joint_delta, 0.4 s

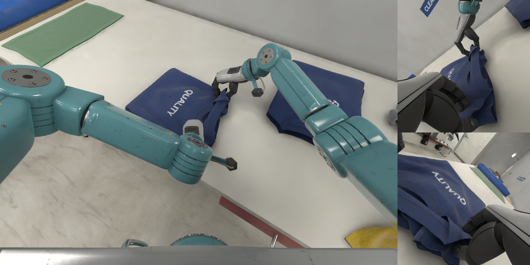R joints 58 11 -36 54 64 -64 -48, 625 -85 825, 4 8 -100, 46 88 9, 6, tips 16 38 123, 21 58 124, 4 58 124. L joints 82 12 -111 115 24 -96 117, 422 10 835, 14 1 -99, -99 -7 -14, 25, tips 15 -27 124, 21 -66 126, 4 -66 125. Torso joints 288. Base. Head 0 57. Camera 145 0 1329, 54 0 -84, 0 -100 0

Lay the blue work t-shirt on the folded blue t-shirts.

R500499500498500501499494t500510497i500492497m500497499 L504505500512501507490530t500517500i500482500m500482500 B500500500
